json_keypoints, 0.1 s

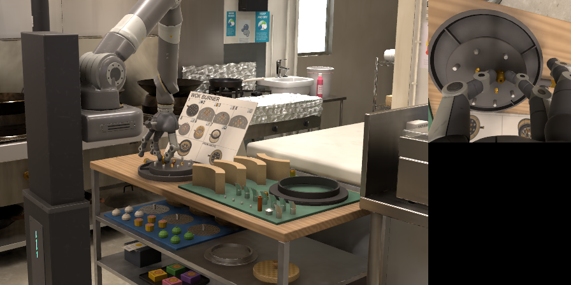R 445 298 70, -2 5 -100, -23 97 5, 14, tips 0 -18 175, 30 94 176, 0 19 178, -30 94 176. Camera -744 -1750 632, 56 80 -21, 82 -57 1
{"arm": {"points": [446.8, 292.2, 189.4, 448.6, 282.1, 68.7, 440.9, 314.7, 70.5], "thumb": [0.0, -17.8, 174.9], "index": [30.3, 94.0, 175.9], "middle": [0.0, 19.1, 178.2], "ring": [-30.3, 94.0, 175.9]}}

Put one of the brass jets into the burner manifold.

{"arm": {"points": [449.5, 290.1, 189.2, 448.6, 286.2, 68.8, 453.5, 305.5, 69.8], "thumb": [0.0, -11.4, 172.5], "index": [30.3, 94.0, 175.8], "middle": [0.0, 1.7, 171.9], "ring": [-30.3, 94.0, 175.8]}}
